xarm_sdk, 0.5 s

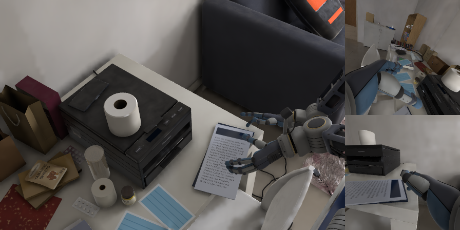R 619 -102 31, 27 76 -59, 96 -17 23, 37, tips 43 73 64, 22 119 84, 4 126 88, -8 85 104. L 541 166 290, 92 8 -39, 13 -99 9, 81, tips 13 10 103, 18 -89 104, 3 -89 105, -11 -90 102. Camera 235 742 1196, 44 -48 -76, -77 -63 -5
right.set_servo_cartesian([618.7, -101.9, 30.6, 159.0, -50.9, 96.7])
right.set_gripper_position(392)
right.move_thumb(43.4, 72.8, 64.4)
right.move_index(22.0, 118.8, 83.5)
right.move_middle(3.7, 126.4, 88.3)
right.move_ring(-7.8, 84.6, 103.5)
left.set_servo_cartesian([541.4, 166.2, 289.8, 166.9, -66.5, 19.5])
left.set_gripper_position(850)
left.move_thumb(12.6, 10.3, 103.3)
left.move_index(17.8, -89.0, 104.3)
left.move_middle(3.4, -89.5, 105.3)
left.move_ring(-10.6, -90.1, 102.1)

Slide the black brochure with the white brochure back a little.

right.set_servo_cartesian([598.8, -57.6, 51.8, 162.8, -51.0, 107.7])
right.set_gripper_position(394)
right.move_thumb(43.9, 73.0, 64.0)
right.move_index(22.1, 118.7, 83.7)
right.move_ring(-7.5, 84.7, 103.4)
left.set_servo_cartesian([541.2, 166.1, 289.9, 166.8, -66.6, 19.6])
